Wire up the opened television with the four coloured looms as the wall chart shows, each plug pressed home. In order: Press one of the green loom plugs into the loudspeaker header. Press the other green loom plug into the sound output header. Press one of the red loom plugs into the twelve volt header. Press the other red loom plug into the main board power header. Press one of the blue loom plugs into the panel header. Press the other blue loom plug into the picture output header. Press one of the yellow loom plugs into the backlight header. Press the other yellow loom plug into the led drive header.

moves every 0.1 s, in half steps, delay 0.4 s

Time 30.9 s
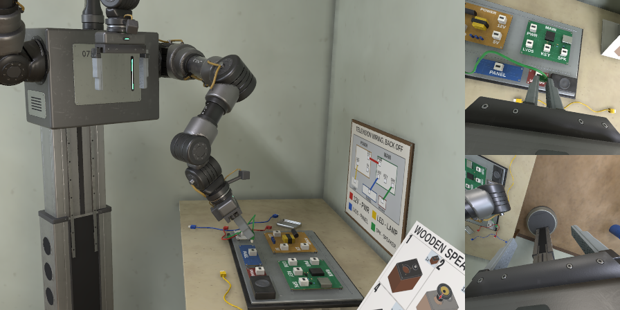C512 R434528556500600500427500432110e375434538 L517628574559580507512500401015e501522594

L501524504e504530512
Le502516506
L500504503500500500500
hold
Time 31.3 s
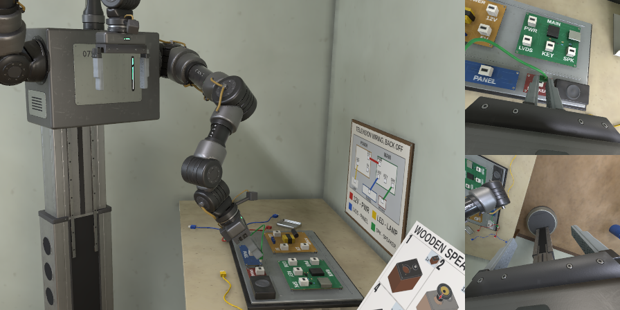C512 R435528556500600500427500432110e375434538 L522641575560580507512500401015e502536598

hold
L500500500
hold
hold
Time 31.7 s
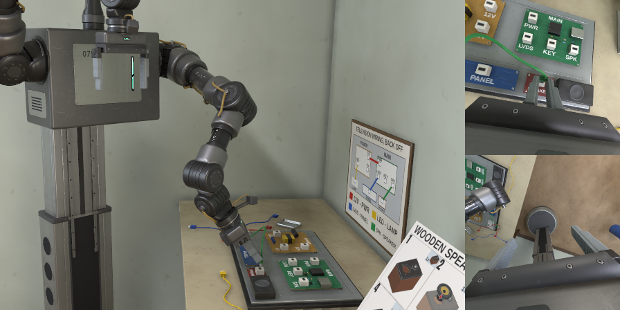C512 R434528556500600500427500432110e375434538 L522643575560580507512500401015e503540600

L498506501
L497514502
L498516501499502498500
L498512501e498518504
L500510500e500520507
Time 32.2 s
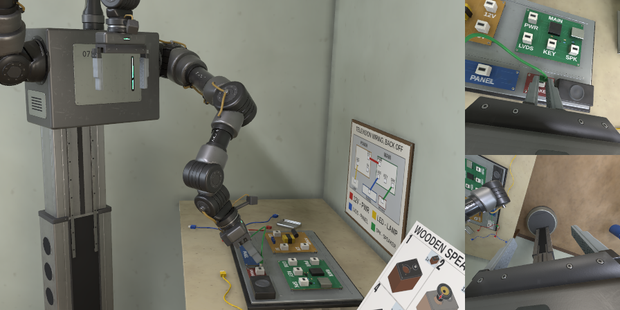C512 R434528556500600500427500432110e375434538 L522643575560580507512500401015e503540600

L500510500e500518507
L500510500e502512506
hold
hold
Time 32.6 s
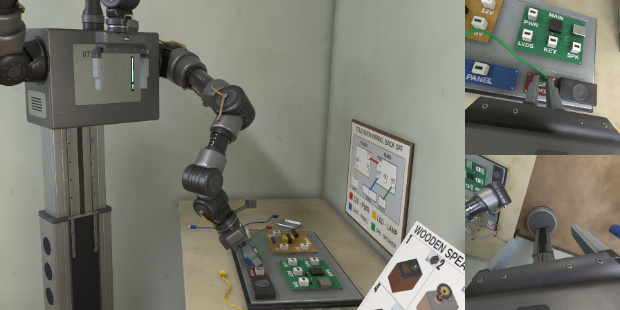C512 R434528556500600500427500432110e375434538 L521646575561579506511499401015e502543600

hold
hold
hold
hold
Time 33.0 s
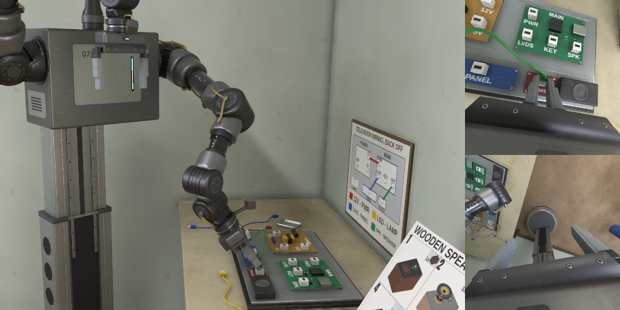C512 R434528557500600500427500432110e375434538 L521647575561579506511499401015e502545601

L500512500
L500516500
L500520500
L500522500
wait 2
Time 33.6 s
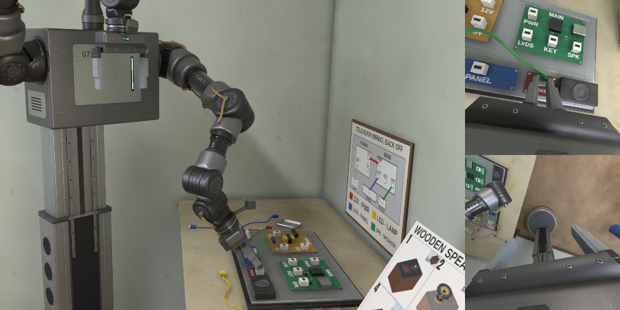C512 R434528557500600500427500432110e375434538 L521647575561579506511500401015e502545601

L500516500501500504500
hold
hold
hold
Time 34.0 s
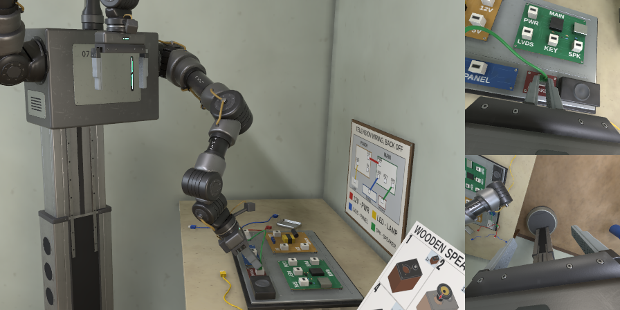C512 R434528557500600500427500432110e375434538 L521648575562578506511499401015e501547601

L500510500
L500504500
L500500500
L500498500
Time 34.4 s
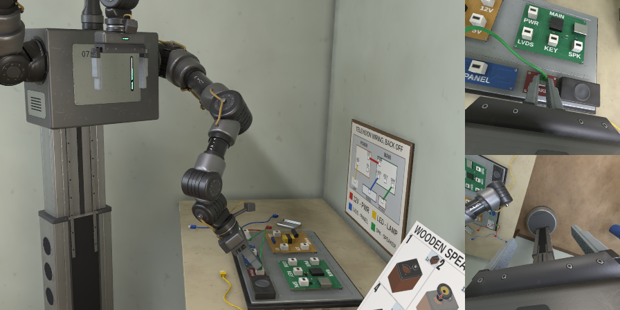C512 R434528557500600500427500432110e375434538 L521648575562578507511500401015e501547601

hold
hold
hold
hold
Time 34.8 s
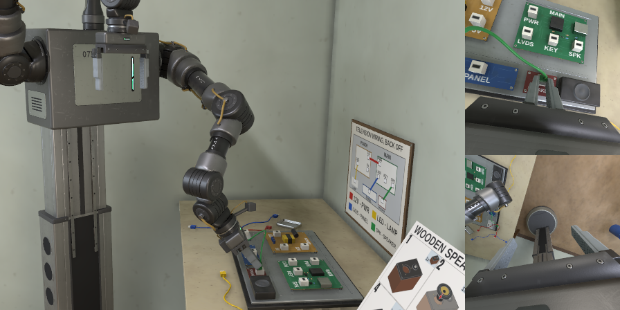C512 R435528556500600500427500432110e375434538 L522648575561579507511500401015e502546601

L500498500500500500511
hold
hold
L498500501
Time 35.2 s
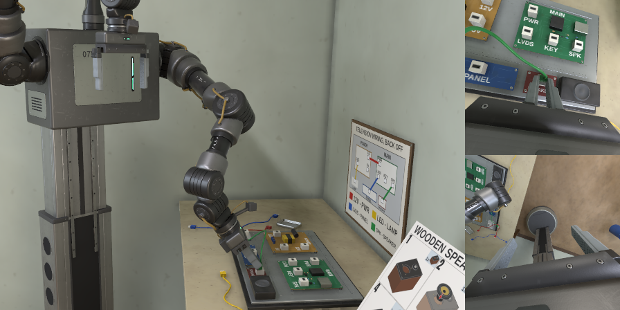C512 R434528556500600500427500432110e375434538 L522648575560580507511500401015e502546601

L496490501
L487474499
L480456507502502503500
L470446523510508510500
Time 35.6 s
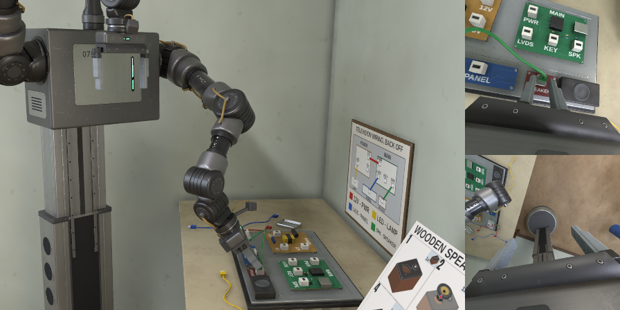C512 R434528556500600500427500432110e375434538 L522648575560580507511500401026e502546601

L471446542519518521500
L475460559525528532500
L481474574528534539500e571448553
L483484587529538541500
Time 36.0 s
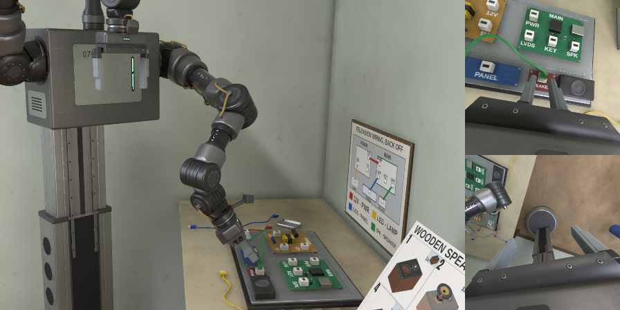C512 R434528556500600500427500432110e375434538 L518641576559581507509501400026e504542601

L484490596525540543500
L485496604522540546500
L486500605519540545500
L486506605515540546500e560504614
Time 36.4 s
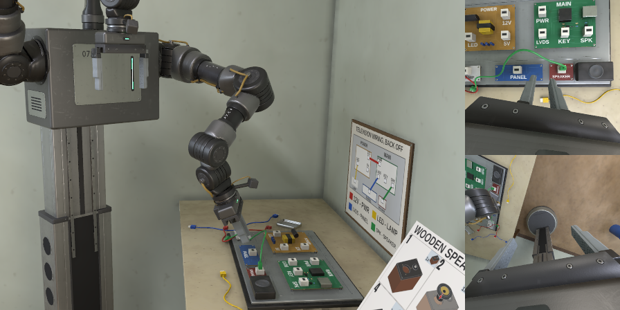C512 R434528556500600500427500432110e375434538 L513633590541591511486519403026e516530608

L489512603510542546500e554516626
L492516596508542546500e543524628
L493518588505538543500e529528614
L494522575501532536500
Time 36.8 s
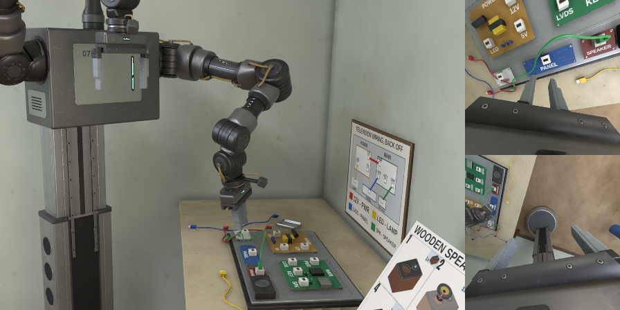C512 R434528556500600500427500432110e375434538 L510632611515597517451522416026e531525627

L496522557500522524500
L496522537501510512500
L498518518
L500510507
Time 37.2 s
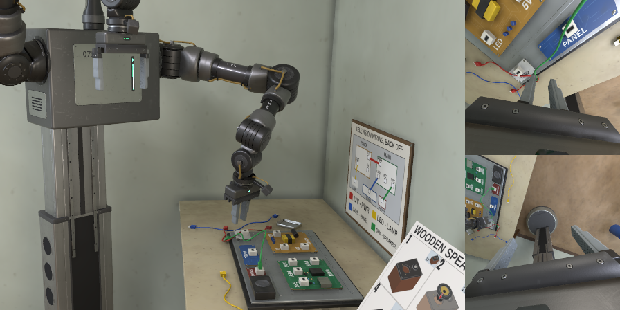C512 R435528557500600500427500432110e375434538 L508636631490597521424506435026e541529653

hold
hold
hold
L502510499
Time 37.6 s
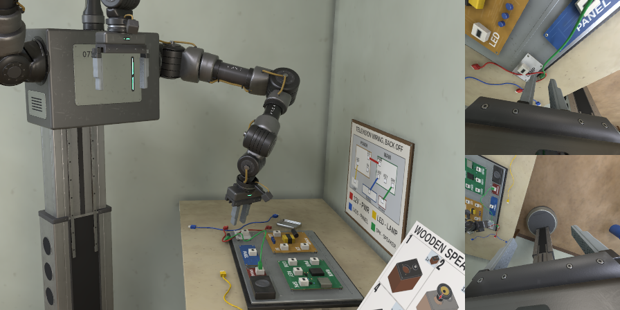C512 R434528556500600500427500432110e375434538 L508640638483596522420500441026e541533662

L504522495
L504530495
L505534497
L503532498
L500526500
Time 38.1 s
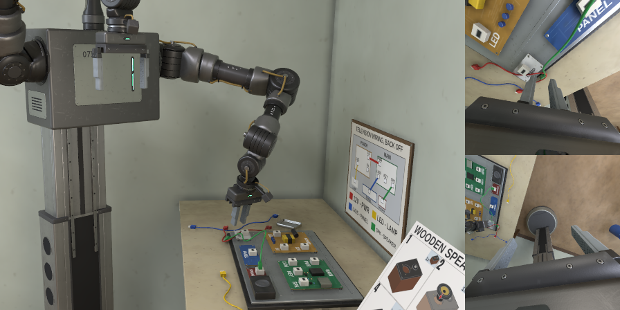C512 R434528556500600500427500432110e375434538 L508641638483596522420500440026e541533662

L500518500
L500512500
hold
L499502498
